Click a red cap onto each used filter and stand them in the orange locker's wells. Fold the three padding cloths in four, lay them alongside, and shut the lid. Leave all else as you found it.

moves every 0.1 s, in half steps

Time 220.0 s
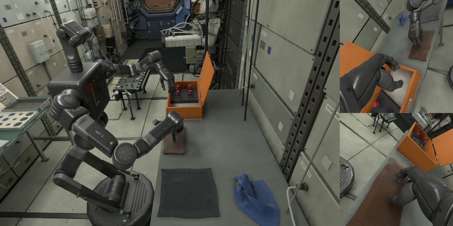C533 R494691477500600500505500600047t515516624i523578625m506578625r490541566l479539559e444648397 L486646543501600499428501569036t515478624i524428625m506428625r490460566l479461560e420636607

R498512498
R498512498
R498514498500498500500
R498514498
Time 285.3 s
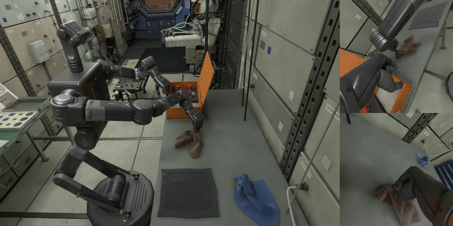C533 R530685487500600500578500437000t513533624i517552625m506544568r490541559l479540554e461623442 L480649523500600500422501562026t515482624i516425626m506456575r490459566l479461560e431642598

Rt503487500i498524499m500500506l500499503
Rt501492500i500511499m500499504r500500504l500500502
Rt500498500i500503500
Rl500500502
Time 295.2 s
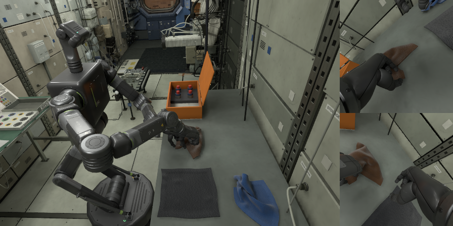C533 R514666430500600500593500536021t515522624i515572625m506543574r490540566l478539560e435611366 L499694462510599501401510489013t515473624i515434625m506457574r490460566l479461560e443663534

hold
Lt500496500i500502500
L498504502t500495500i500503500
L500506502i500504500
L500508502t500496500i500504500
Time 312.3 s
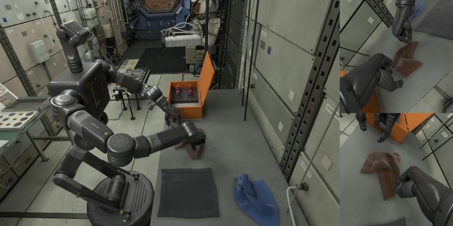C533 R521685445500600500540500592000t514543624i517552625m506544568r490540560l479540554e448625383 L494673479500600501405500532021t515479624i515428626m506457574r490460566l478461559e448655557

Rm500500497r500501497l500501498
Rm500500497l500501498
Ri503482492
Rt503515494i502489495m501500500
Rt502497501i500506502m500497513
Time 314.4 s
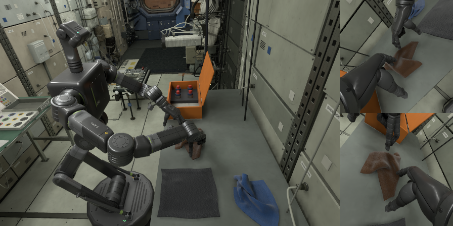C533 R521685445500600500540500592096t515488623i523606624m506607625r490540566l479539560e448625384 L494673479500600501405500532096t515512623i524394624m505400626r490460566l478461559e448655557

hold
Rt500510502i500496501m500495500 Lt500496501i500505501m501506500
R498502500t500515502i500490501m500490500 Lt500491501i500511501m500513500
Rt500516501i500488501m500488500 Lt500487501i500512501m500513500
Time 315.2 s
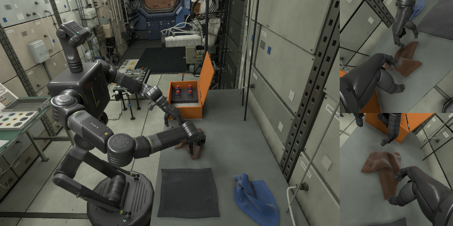C533 R520686445500600500540500592056t515513625i523584626m506584625r490540566l479539560e447626383 L494673479500600501405500532057t515490624i524417626m506419625r490460566l478461559e448655557

R498506500i500489500m500488500 Lt500488500i500512500m500510500
R498506500502500502500t500499500i500499500m500499500 Lt500491500i500506500m500505500
R496504502t501505499i500496499m500496499r500501499l500500499 Lt500498500i500505500m500503500
R496504502t500502500i500496500m500496500r500500501l501500500 Lt500498500i500503500
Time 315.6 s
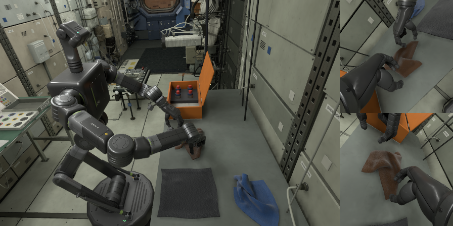C533 R520687445499600501540500592042t515520624i523577625m506577625r490540565l479539559e447626384 L494674479500600501405500532039t515480624i524426626m506427625r490460566l478461559e448656557

Rt500503500i500497500m500497500r500501500l500500499 Lt500498500m500502500
Rt500499500r500500501l500500501 Lt501500500m500501500
Rt500501500i500499500m500499500 L498502500t500499500
Rt500509498i500495499m500495499r500500499l500500499
Rt499500500i500497500m500497500r499500500l501500500
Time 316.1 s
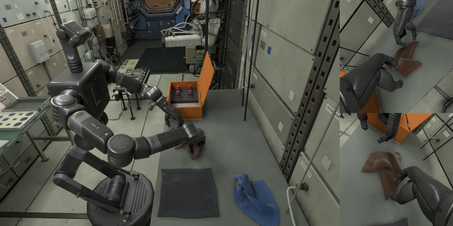C533 R520687445499600501540500592031t515526624i523572625m506572625r490540566l479539559e447627383 L494674479500600501405500532036t515479624i524428626m506428625r490460566l478461559e448656557

Rt500498500
R498508502r500500501l500500501
R500528502498502498500
R500538502
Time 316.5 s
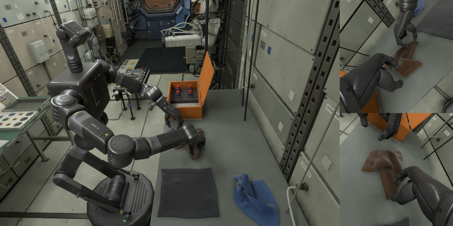C533 R520690445500600500541500591035t515522624i523572625m506572625r490540566l478539560e447628384 L494674479500600501405500532036t515479624i524428626m506428625r490460566l478461559e448656557

R498528500
hold
hold
hold
R498502502
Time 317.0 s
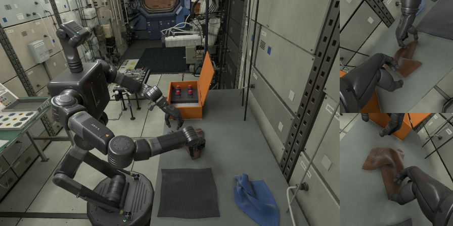C533 R520692445500600500541500591035t515522624i523572625m506572625r490540566l478539560e447629384 L494674479500600501405500532036t515479624i524428626m506428625r490460566l478461559e448656557

R498504502
R498506502500498500500
R498506502
R498508502
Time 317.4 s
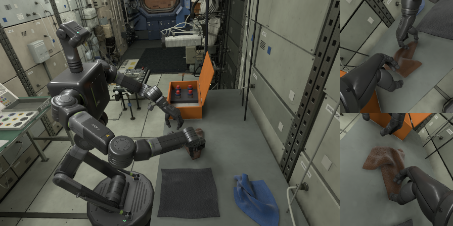C533 R520693445500600500540500592035t515522624i523572625m506572625r490540566l478539560e447630385 L494674479500600501405500532036t515479624i524428626m506428625r490460566l478461559e448656557

R498510502
R498512500e502496502
R498512500
R498512500
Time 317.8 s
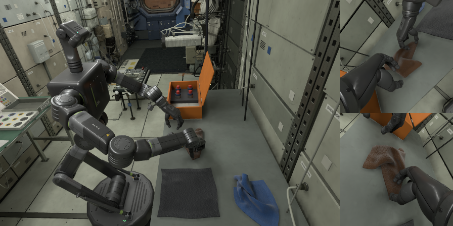C533 R520694445501600500540500592035t515522624i523571625m506571625r490540566l478539560e447630385 L494674479500600501405500532036t515479624i524428626m506428625r490460566l478461559e448655557

R498500502
Rm500501501
R498500500i501501500m500502501
hold
hold
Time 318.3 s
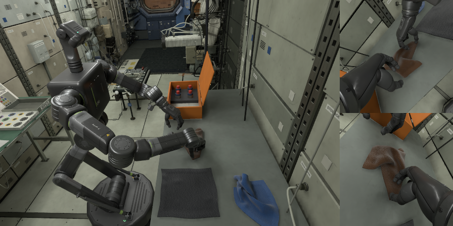C533 R520694445500600500540500592035t515522624i524572625m506572625r490540566l478539560e447629385 L494674479500600501405500532036t515479624i524428626m506428625r490460566l478461559e448656557

hold
hold
R498504500m500502501
R498506500
Ri499500500
R498506502
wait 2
R498506500
hold
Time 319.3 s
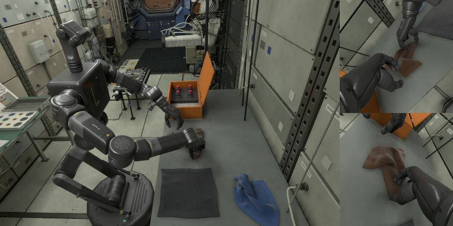C533 R520694445500600500540500592035t515522624i523572625m506572625r490540566l478539560e447630385 L494674479500600501405500532036t515479624i524428626m506428625r490460566l478461559e448655557

hold
Rt500504500i500496500m500496500
Rm500495500
R498508500t500504500i500495500
Rt500504500i500495500m500496500
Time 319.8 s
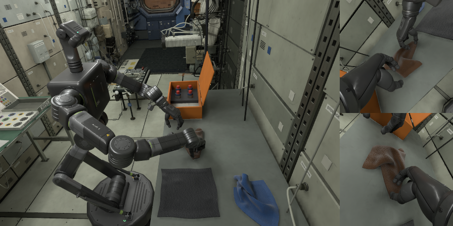C533 R520694445501600500540499592027t515526624i523568625m506567625r490540566l478539560e447630385 L494674479500600501405500532036t515479624i524428626m506428625r490460566l478461559e448655557

Ri500495500m500496500
Rt500503500i500495500
Rt500503500i500495500m500496501
Rt500504500i500495500
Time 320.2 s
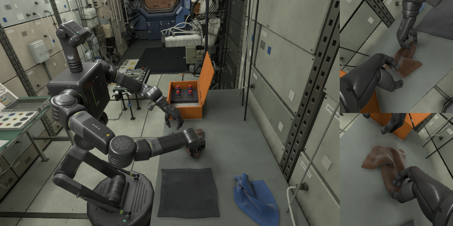C533 R520694445501600500540499592018t515529624i523562626m506562625r490540566l478539560e447630385 L494674479500600500405500532036t515479624i524428626m506428625r490460566l478461559e448655557

Ri500495500m500496501
Rt500504500i500494500m500496500
Rt500504500i500494500m500496500
Rt499504500i500494499m500496500
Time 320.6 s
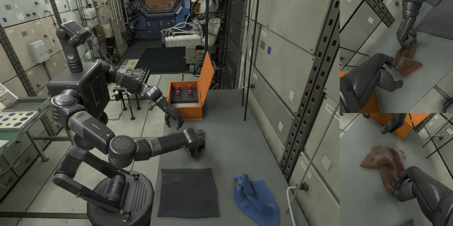C533 R520694445501600500540499592008t516533624i524556626m506557624r490540566l478539560e447630385 L494674479500600500405500532036t515479624i524428626m506428625r490460566l478461559e448655557

Rt499504500i500494500m500497501
Rt499505500i500494500m500497501
R496508500t500505500i500494499m500496501
Rt500505500i500495499m500496501
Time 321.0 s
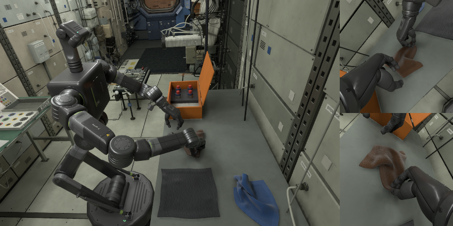C533 R520694445501600500540500592000t515537625i524550626m506552625r490540566l478539560e447630385 L494674479500600500405500532036t515479624i524428626m506428625r490460566l478461559e448655557

Rt500506500m500496501
Rt500507499m500496500
Rt500509499m500496500
Rm501500500
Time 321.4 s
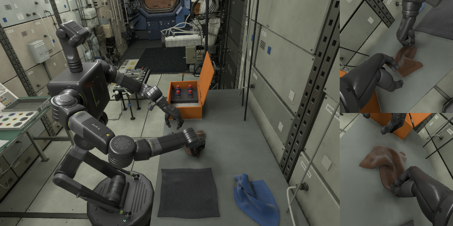C533 R520694445501600500540500592000t515540626i524547625m506548625r490540566l478539560e447630385 L494674479500600500405500532036t515479624i524428626m506428625r490460566l478461559e448655557

Rt501506498i499498499m500499499l500500499
Rt501511496i499496499m500496498r500500498l500500498
Rt501518493i498494498m499493497r500500497l501500497
R498508500t503525489i497491496m499489494r500500497
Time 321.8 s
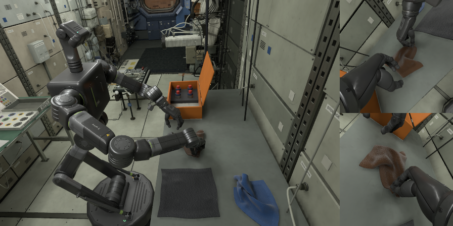C533 R520694445501600500540500592000t514543625i524545624m506548625r490540564l479539558e447630385 L494674479500600501405500532036t515479624i524428626m506428625r490460566l478461559e448655557

Rt503524489r500500497l501501497
R498506498r500500497
Ri496494497m502494497r500500497l501501498
Rt504517492r500500497l500500498
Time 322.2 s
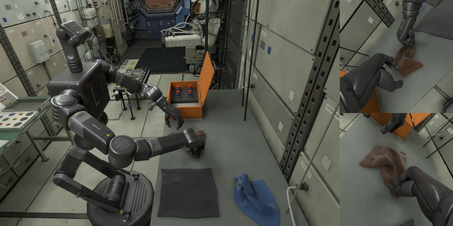C533 R520695445500600500540500592000t514549622i524544623m503545623r490540561l479540555e447630385 L494674479500600501405500532036t515479624i524428626m506428625r490460566l478461559e448655557

Rl500500498
Ri496492496m501493496r500501497l500500498
R498506502l500501498
hold
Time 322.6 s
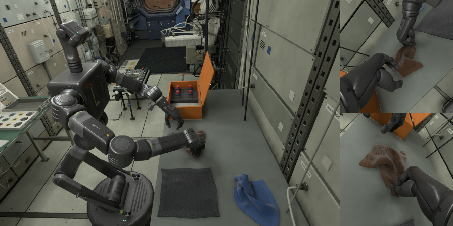C533 R520695445500600500540500592000t516549622i523547624m506545623r490541557l479541552e447630385 L494674479500600501405500532036t515479624i524428626m506428625r490460566l478461559e448655557

Ri497489495r499501498l500501499
Rl500501499
Rr500501499
Rr500502499
R498500502
R498494502
R496488498
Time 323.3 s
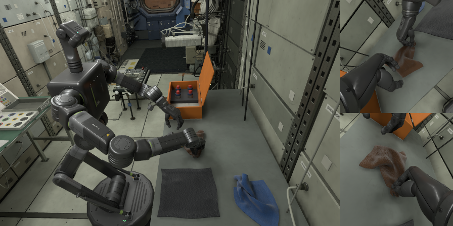C533 R520694445500600500540500592000t515549622i521547625m506545623r490543556l478542551e447630385 L495674479500600501405500532036t515479624i524428626m506428625r490460566l478461559e448655557

R494480492500502500500
R491474486500506500500
R489474482500510500500
R487478478500514500500
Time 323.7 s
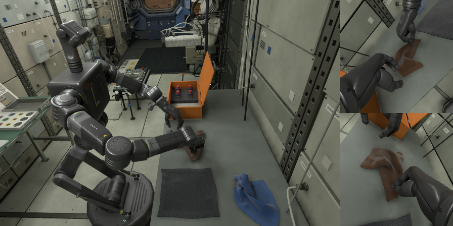C533 R519689442500600500544500590000t515549622i521547625m506545623r490543556l478542551e446627381 L494674479500600501405500532036t515479624i524428626m506428625r490460566l478461559e448655557

R487480476500514500500
R487482476500512500500t500501500i501497499m500502500
R489484482500510500500i502499500r500499502l501499502
R492490488500508500500t501502499i501498499r500498504l501499503
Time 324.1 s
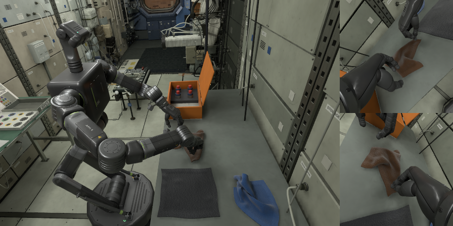C533 R517686437500600500551500586000t515550622i524548625m505546623r490543557l479541552e442625376 L494674479500600501405500532036t515479624i524428626m506428625r490460566l478461559e448655557

R496494494t501504498i499497498m500499499
Rt501506497i498496498m500498499
Rt502512495i497494497m500495498r500501500
Rt502514493i497493497m500494497r500501498l500500499
Rt502512494l500501498
Rt501509496i498494498m500496498
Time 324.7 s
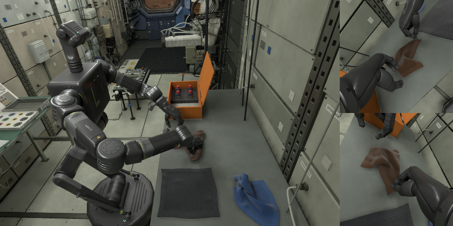C533 R517685437500600500552500585000t515551622i523548625m505547623r490542558l478541553e441624375 L494674479500600501405500532036t515479624i524428626m506428625r490460566l478461559e448655557

Rl500500499
Rt501508496i498494497
Rt501505498i498496498m500498499
Rt501506497i498496498m500497499r500500501l501500501
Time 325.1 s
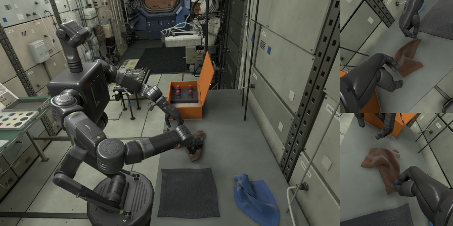C533 R517685437500600500552500585000t515551622i524548625m505547623r490542558l478541552e441624375 L494674479500600501405500532036t515479624i524428626m506428625r490460566l478461559e448655557

Rt502510495i498494497m500496498
Rm500495498r499500500
Rt502511495i498493497r500500499l500500499
Rt502511494i497493497m500494497
Rt502510495i497494497m500495497
Ri497494498m501496498
Rt502512494i497493497m501495497
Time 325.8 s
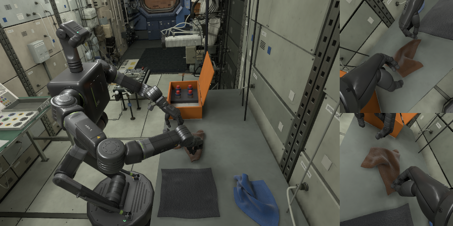C533 R517685437500600500552500585000t516552621i524548625m505546623r490542557l478541552e441624375 L494674479500600501405500532036t515479624i524428626m506428625r490460566l478461559e448655557

Rt502511495r499501499
Rt501506497i498495497m500497498
Rt500507497i498494497r499500500
Rt500508496i498493497m499496498r500500501l500500501
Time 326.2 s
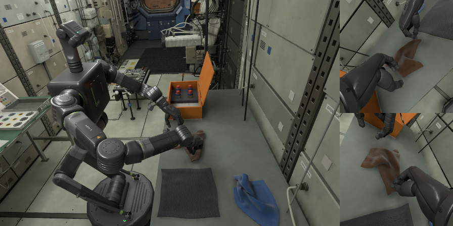C533 R517685437500600500552500585000t516552621i524549625m506547623r489542557l478541552e441624375 L494674479500600501405500532036t515479624i524428626m506428625r490460566l478461559e448655557

Rt501512494i497492496m499494497
Ri497492497r500500499l501500500
Rt502513494m500494497r500500499l500500499
Ri497492497
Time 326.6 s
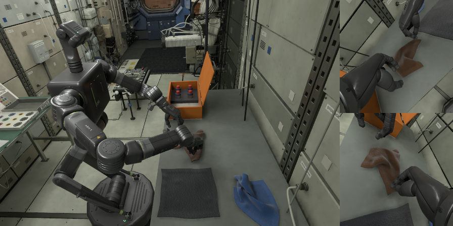C533 R517685437500600500552500585000t515553621i524548625m505546623r490542557l478541552e441624375 L494674479500600501405500532036t515479624i524428626m506428625r490460566l478461559e448655557

R498502502500496500500t501503498i498499499m501500499r500500501l500500501
R498502504502490500500t500481503i500514502m501517503r500497503l501499504
R498504508502482500500t500469504i502529502m501530503r500499505l501498506
R498506510502476500500t500462504i500527501m501527503r500499504l501499505
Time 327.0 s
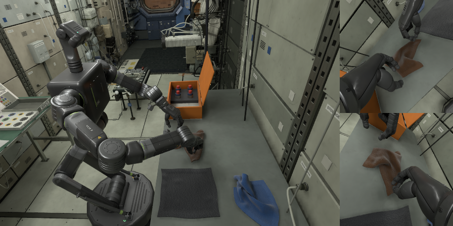C533 R517686437500600501545499589016t516535624i525567627m506566625r490541561l478539556e442625376 L494674479500600501405500532036t515479624i524428626m506428625r490460566l478461559e448655557

R496506510502472500500i499520499m501522501r500500503l500499504
R498506510502468498500r500500502l500500502
R498506512502466498500m500504500r500500502
R496506512502466498500r500500502l501500501e521502527
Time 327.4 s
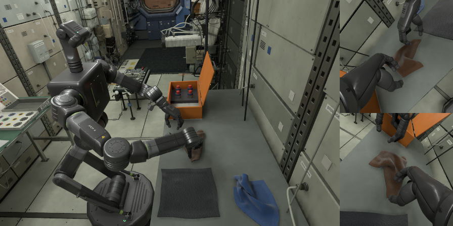C533 R516687439500600503525497597050t515515624i524579625m506579625r490541564l478539559e445628380 L494674479500600501405500532036t515479624i524428626m506428625r490460566l478461559e448655557

R496506512502466500500r500500502
R498504512502468500500
R498506512502468500500r500500501
R496506510502472500500
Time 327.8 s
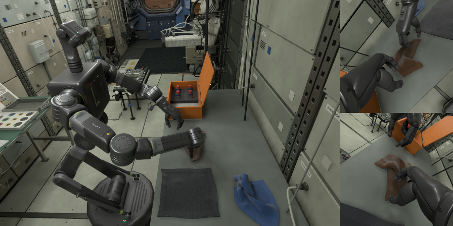C533 R516688442500600504502496600050t515514624i524579625m506579625r490540566l479539560e448628386 L494674479500600501405500532036t515479624i524428626m506428625r490460566l478461559e448655557

R496504508502478500500
R498502506502484500500
R498502504
R498502502500496500500
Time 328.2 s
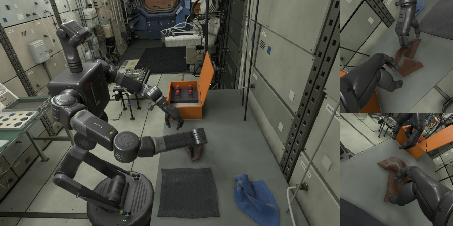C533 R516688442499600506493494600050t515514624i524579625m506579625r490540566l479539560e451629391 L494674479500600501405500532036t515479624i524428626m506428625r490460566l478461559e448655557

hold
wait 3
R498502500
R498504500
R498508500
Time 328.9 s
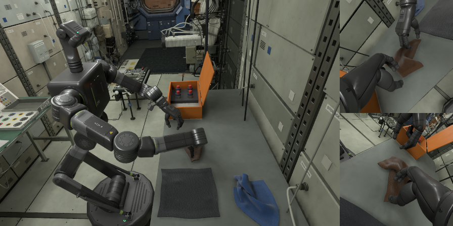C533 R516688442499600505492494600050t515514624i524579625m506579625r490540566l479539560e451629391 L494674479500600501405500532036t515479624i524428626m506428625r490460566l478461559e448655557

R500510502
R500512502
R498512502
R498512500
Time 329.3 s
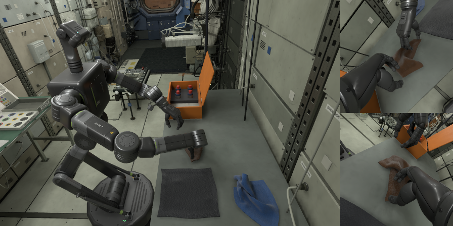C533 R516691442499600505492494600050t515514624i524579625m506579625r490540566l479539560e451630392 L494674479500600501405500532036t515479624i524428626m506428625r490460566l478461559e448655557

R498510500500500498500
R498510500
R498512502
R498512502
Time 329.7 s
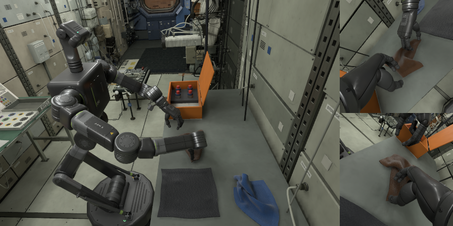C533 R516693442500600506492494600050t515514624i524579625m506579625r490540566l479539560e451631392 L494674479500600501405500532036t515479624i524428626m506428625r490460566l478461559e448655557

R498512502
R498512500
R498512502
R498512502
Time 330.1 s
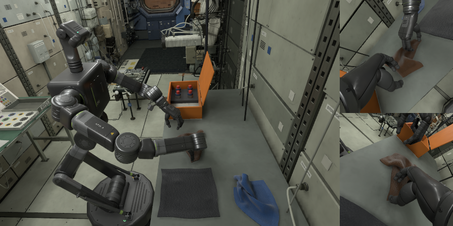C533 R516694442500600506492494600050t516514624i524579625m506579625r490540566l479539560e451632393 L494674479500600501405500532036t515479624i524428626m506428625r490460566l478461559e448655557

R498512502
R498500500t499500500
hold
Rt499501500
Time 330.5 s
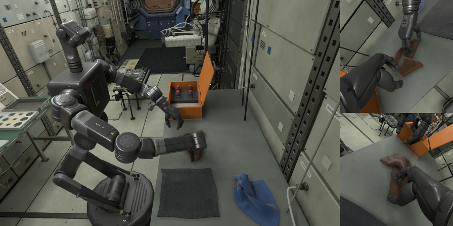C533 R516694442500600505492495600050t515514624i524579625m506579625r490540566l479539560e451632393 L495674479500600501405500532036t515479624i524428626m506428625r490460566l478461559e448655557

hold
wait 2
R498504502
hold
R498506502
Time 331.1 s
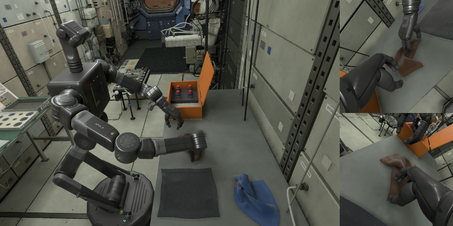C533 R516695442500600505492495600050t515514624i524579625m506579625r490540566l479539560e451632393 L494674479500600501405500532036t515479624i524428626m506428625r490460566l478461559e448655557

hold
R498506502
R498508502
hold
R498508502500500500500
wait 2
Rt500505500i500495500m500495500
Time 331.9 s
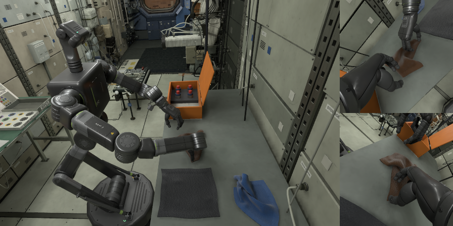C533 R516695442500600505493495600051t515514624i524579625m506579625r490540566l479539560e451632393 L494674479500600501405500532036t515479624i524428626m506428625r490460566l478461559e448655557

hold
Ri500495500m500495500
Rt500505500i500496500m500495500
Ri500496500m500495500
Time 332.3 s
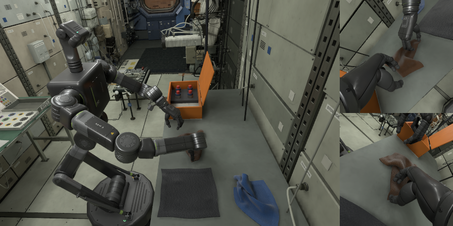C533 R516695442500600505493495600042t515516624i524573625m506573625r490540566l479539560e451632393 L494674479500600501405500532036t515479624i524428626m506428625r490460566l478461559e448655557

Rt500505500i500496500m500495500
Rt500505500i500496500m500495500
R496506500t500505500i500496500m500495500
Rt500505500i500496500m500495500
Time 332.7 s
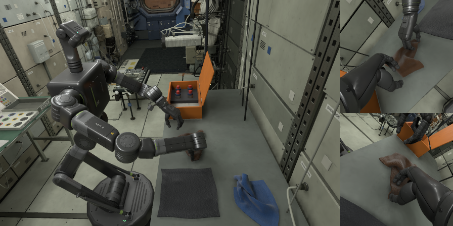C533 R516695442500600505493495600033t515520624i524568625m506567625r490540566l479539560e451632393 L494674479500600501405500532036t515479624i524428626m506428625r490460566l478461559e448655557

R498508500t500505500i500496500m500495500
Rt501505500i500496500m500495500
Rt500506500i500496500m500495500
Rt500506500i500496500m500494500
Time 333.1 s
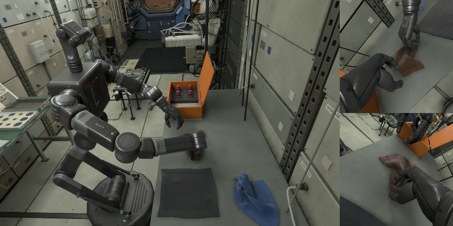C533 R516695442500600505493495600024t515524625i524563625m506562626r490540566l479539560e451632393 L494674479500600501405500532036t515479624i524428626m506428625r490460566l478461559e448655557

Rt500506500i500495500m500494500
Rt500506500i500495500m500494500
Rt500506500i500495500m500494499
Rt501506500i500495500m500494499
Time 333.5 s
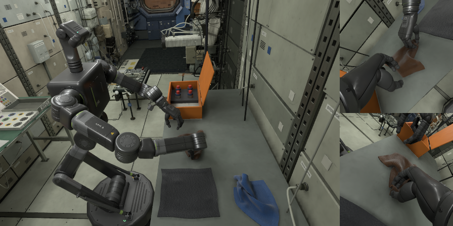C533 R517695442500600505492495600012t514529625i524558625m506555626r490540566l479539560e451632393 L494674479500600501405500532036t515479624i524428626m506428625r490460566l478461559e448655557

Rt501507499i500495500m500494499
Rt501507500i500495500m500494500
Rt501507500i500495500m500494500
Rt501502499i500494499
